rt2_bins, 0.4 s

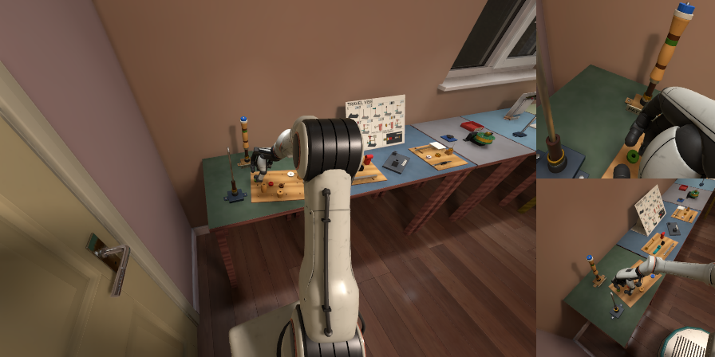R 728 -55 91, -1 35 -94, 100 -2 -2, 16, tips 24 40 155, 25 93 157, 8 62 104, -14 59 91, -31 57 81. Camera 21 128 738, 70 -25 -67, -34 -94 0

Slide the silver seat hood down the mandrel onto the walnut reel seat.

0 122 80 131 120 131 75 227 128 128 128 128 128 128 128 128 129 128 127 130 128 128 130
